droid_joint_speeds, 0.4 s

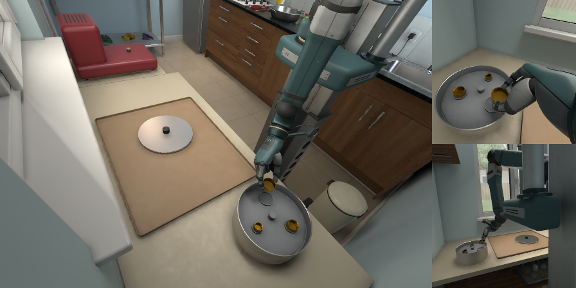R joints -32 59 129 -55 46, 434 278 129, 3 53 -85, 100 -5 0, 22, tips 15 22 124, 15 73 125, 6 44 63. Torso joints 827. Base. Camera 815 434 626, -46 -53 -71, -83 54 14

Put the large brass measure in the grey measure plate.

[-0.04, 0.07, -0.10, 0.02, 0.00, 0.93, 0.000, 0.000, 0.000, 0.000, 0.000, 0.000, 0.000, 0.000, 0.000, 0.000, 0.000, 0.000, 0.000]
